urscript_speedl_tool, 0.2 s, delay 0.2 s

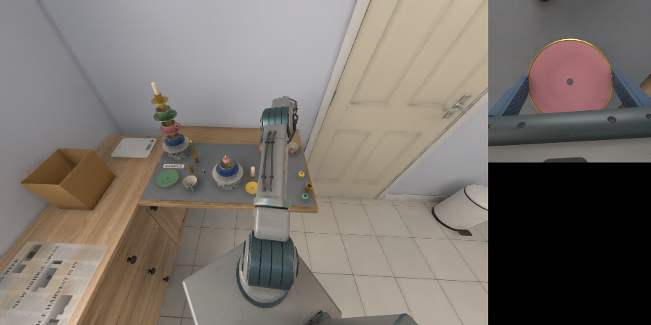R 135 646 708, -35 87 -34, -70 -1 71, 103. Base. Head -31 48. Camera 1552, 0 74 67, 100 0 0

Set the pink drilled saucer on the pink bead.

speedl(in_tool([0.217, 0.020, -0.047, 0.01, 0.02, 0.03]), a=5)
rq_move(33)
set_base([0.000, 0.000, 0.00])
set_head([0.00, 0.00])
